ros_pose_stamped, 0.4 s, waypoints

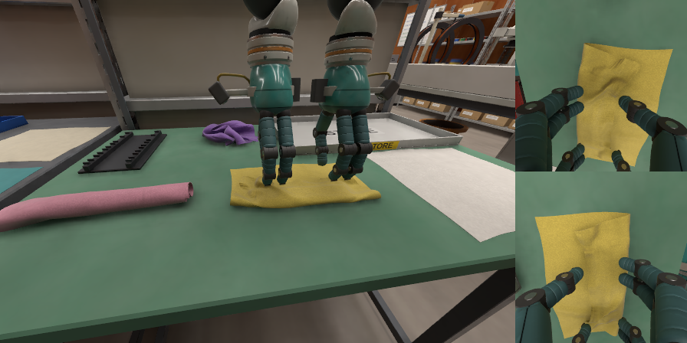R 453 -180 47, -14 0 -99, -99 0 14, 45, tips 0 -32 145, 12 31 146, -12 31 146. L 453 -73 48, -15 -1 -99, 99 0 -15, 45, tips 0 31 145, 12 -30 147, -12 -30 147. Base. Head -9 31. Camera 197 -13 202, 84 -13 -52, -15 -99 0
right_pose: {position: {x: 0.4530, y: -0.1802, z: 0.0468}, orientation: {x: 0.705, y: -0.705, z: -0.049, w: 0.049}}
right_gripper: {position: 0.0452}
right_thumb: {thumb_x: 0.0000, thumb_y: -0.0317, thumb_z: 0.1455}
right_index: {index_x: 0.0115, index_y: 0.0306, index_z: 0.1465}
right_middle: {middle_x: -0.0115, middle_y: 0.0306, middle_z: 0.1465}
left_pose: {position: {x: 0.4530, y: -0.0731, z: 0.0483}, orientation: {x: -0.705, y: -0.705, z: 0.058, w: 0.052}}
left_gripper: {position: 0.0447}
left_thumb: {thumb_x: 0.0000, thumb_y: 0.0315, thumb_z: 0.1455}
left_index: {index_x: 0.0115, index_y: -0.0305, index_z: 0.1465}
left_middle: {middle_x: -0.0115, middle_y: -0.0302, middle_z: 0.1465}
base: {forward: 0.0000, left: 0.0000, turn_left: 0.000}
head: {pan: -0.149, tilt: 0.549}

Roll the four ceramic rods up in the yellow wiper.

right_pose: {position: {x: 0.4623, y: -0.1794, z: 0.0388}, orientation: {x: 0.707, y: -0.707, z: 0.015, w: -0.015}}
right_gripper: {position: 0.0450}
right_thumb: {thumb_x: 0.0000, thumb_y: -0.0318, thumb_z: 0.1455}
right_index: {index_x: 0.0115, index_y: 0.0301, index_z: 0.1464}
right_middle: {middle_x: -0.0115, middle_y: 0.0301, middle_z: 0.1464}
left_pose: {position: {x: 0.4649, y: -0.0726, z: 0.0402}, orientation: {x: -0.705, y: -0.709, z: -0.012, w: -0.014}}
left_thumb: {thumb_x: 0.0000, thumb_y: 0.0316, thumb_z: 0.1454}
left_index: {index_x: 0.0115, index_y: -0.0306, index_z: 0.1464}
left_middle: {middle_x: -0.0115, middle_y: -0.0303, middle_z: 0.1465}
base: {forward: 0.0000, left: 0.0001, turn_left: 0.000}
